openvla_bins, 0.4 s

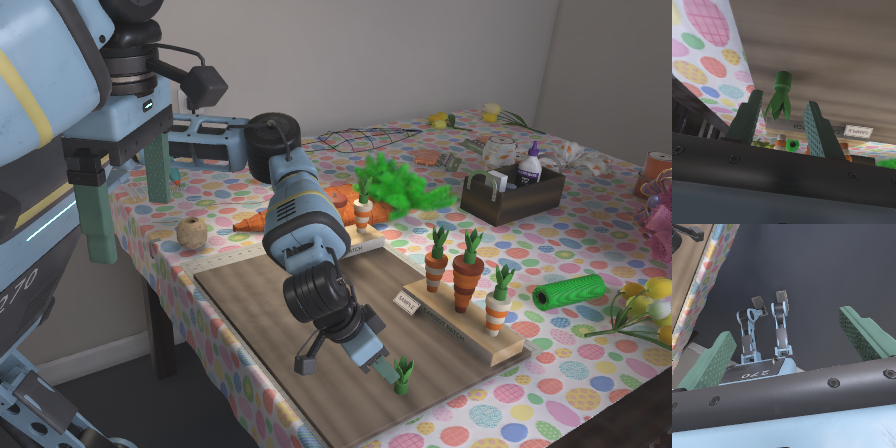R -186 -7 535, -5 89 46, -12 45 -88, 110. L 74 225 929, 49 63 60, -41 -44 80, 44. Base. Camera 704, 5 -89 -46

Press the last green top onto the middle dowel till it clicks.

128 128 128 128 128 128 255 135 137 136 128 128 128 103 128 128 128
